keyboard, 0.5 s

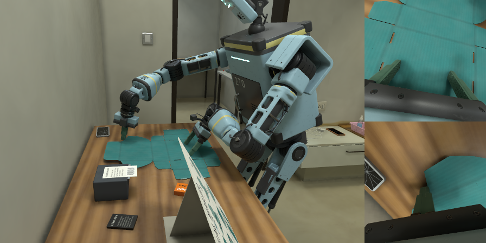R -285 531 1273, -19 98 4, 96 20 -18, 0. L 44 535 1179, -58 81 -9, -16 0 99, 109. Base. Camera 1333, 1 33 95, 100 -2 0

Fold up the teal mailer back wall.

R> d26 r69 w4 q5
